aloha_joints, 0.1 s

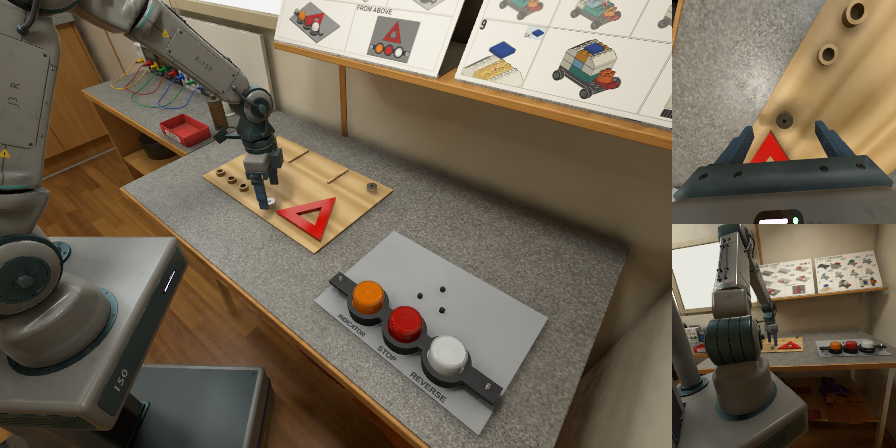R joints -66 32 -15 111 13 40 46, 336 377 837, -1 -2 -100, 6 100 -2, 88. Torso joints 456. Base. Camera 558 -289 1355, -7 73 -68, 100 5 -5
[-1.152, 0.552, -0.269, 1.944, 0.218, 0.695, 0.810, 0.80, 0.456, 0.000, 0.000, 0.000]

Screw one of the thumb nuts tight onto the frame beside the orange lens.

[-1.152, 0.554, -0.263, 1.943, 0.224, 0.691, 0.810, 0.80, 0.456, 0.000, 0.000, 0.000]
